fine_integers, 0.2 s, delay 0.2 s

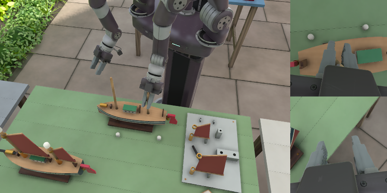R 359 -278 172, 59 -17 -79, -29 -96 -1, 47. L 398 80 181, 57 10 -81, 17 -98 0, 15. Base. Camera 897 430 1028, -50 -36 -79, -58 81 0
35890,-27835,17233,28556,-4261,9854,4677,39823,7990,18145,-29319,-2586,-9363,1526,0,0,0

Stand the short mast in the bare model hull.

35926,-27839,17204,28559,-4262,9850,4677,39853,7994,18134,-29319,-2582,-9346,3526,6,-12,0
